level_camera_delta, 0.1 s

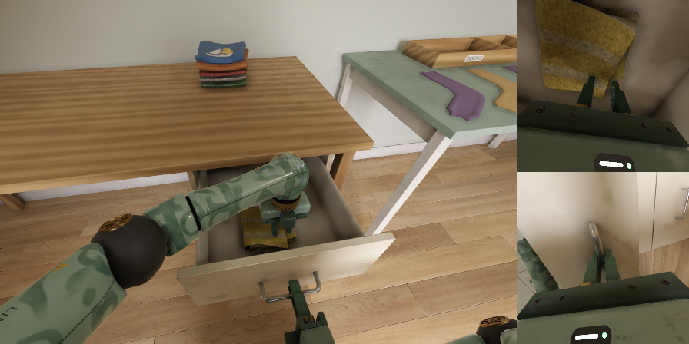R 75 492 145, -17 22 96, 4 98 -21, 10. L 62 517 298, 2 100 -3, 99 -2 17, 28. Base. Head -10 45. Camera 1155, 0 71 71, 100 0 0

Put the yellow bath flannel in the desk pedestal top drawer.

R499499500500500501490 L500507500500500500500 B500500500 E501500
